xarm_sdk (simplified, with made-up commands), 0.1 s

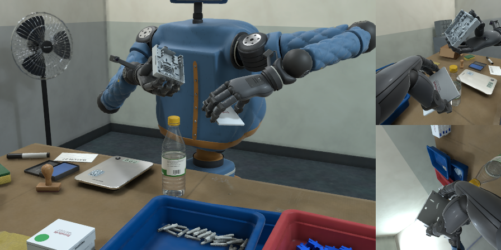R 490 239 354, 4 78 62, 46 54 -70, 81, tips 16 3 123, 28 100 125, 6 100 125, -17 101 121. L 415 376 241, 9 -56 -83, -95 19 -23, 80, tips 17 1 124, 28 -96 125, 6 -96 125, -17 -97 121. Camera 1238 995 500, -71 -64 -28, -67 74 1
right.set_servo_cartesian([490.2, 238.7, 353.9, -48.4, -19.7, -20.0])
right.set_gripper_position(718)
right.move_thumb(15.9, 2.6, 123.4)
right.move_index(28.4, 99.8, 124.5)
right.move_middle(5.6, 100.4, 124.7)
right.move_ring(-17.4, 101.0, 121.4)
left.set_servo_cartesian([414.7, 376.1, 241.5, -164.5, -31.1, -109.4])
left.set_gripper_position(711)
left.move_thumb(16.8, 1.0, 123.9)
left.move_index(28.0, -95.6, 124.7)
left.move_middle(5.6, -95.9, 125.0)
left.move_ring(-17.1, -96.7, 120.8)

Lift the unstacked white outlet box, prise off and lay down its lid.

right.set_servo_cartesian([490.5, 238.7, 353.9, -48.4, -19.7, -20.0])
right.set_gripper_position(581)
right.move_thumb(19.5, 46.9, 115.6)
right.move_index(26.7, 74.6, 126.8)
right.move_middle(5.6, 84.1, 124.2)
right.move_ring(-17.4, 95.1, 122.3)
left.set_servo_cartesian([394.2, 398.7, 198.7, -169.4, -25.5, -105.2])
left.set_gripper_position(578)
left.move_thumb(20.2, -42.0, 119.9)
left.move_index(26.0, -69.7, 124.6)
left.move_middle(5.6, -83.5, 124.4)
left.move_ring(-17.1, -89.7, 121.7)
